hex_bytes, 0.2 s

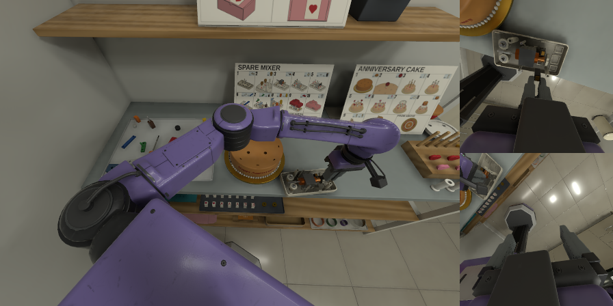R 423 251 13, 0 100 0, 86 0 -52, 94. L 339 505 257, -1 100 -1, 99 1 10, 11. Base. Head 31 55. Camera 626, 0 82 57, 100 0 0

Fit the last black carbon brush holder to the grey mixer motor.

8008048018008008000007F880C82A800800800FFF800800800800800
